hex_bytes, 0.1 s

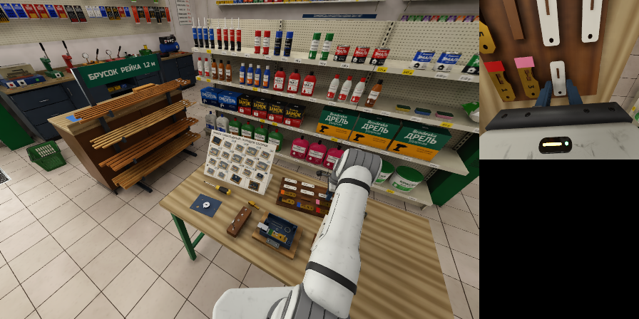R 502 794 635, 1 100 1, 35 -1 94, 29. Base. Camera 824, 0 64 77, 100 0 0

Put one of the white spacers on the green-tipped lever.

800800800800800800C62800800800
